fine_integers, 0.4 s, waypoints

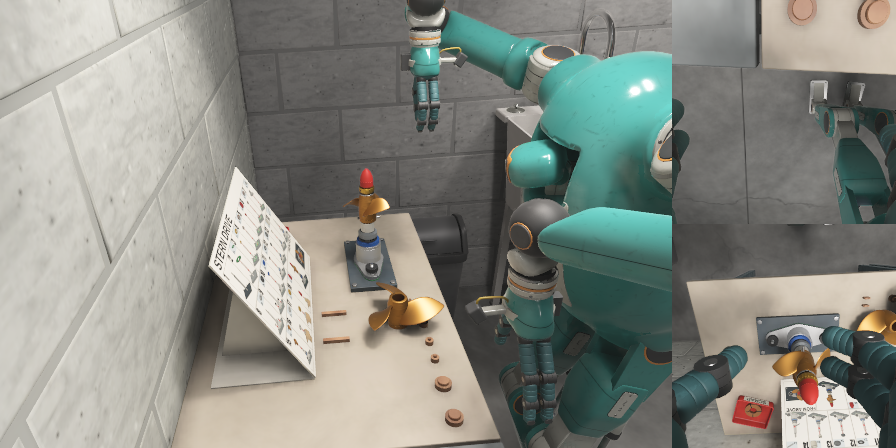R 320 -188 1129, 1 1 -100, -1 100 1, 50, tips 0 -34 145, 12 33 146, -12 33 146. L 276 308 905, 0 0 -100, 0 -100 0, 126, tips 0 75 145, 12 -74 147, -12 -74 147. Base. Camera 535 842 1453, -2 -88 -47, -100 5 -5
32004,-18822,112883,-200,31346,147,4966,0,-3380,14533,1152,3315,14614,-1151,3278,14647,27592,30767,90541,31385,19,-36,12610,0,7514,14545,1152,-7403,14656,-1151,-7403,14656,0,0,0

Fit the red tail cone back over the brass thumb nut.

done
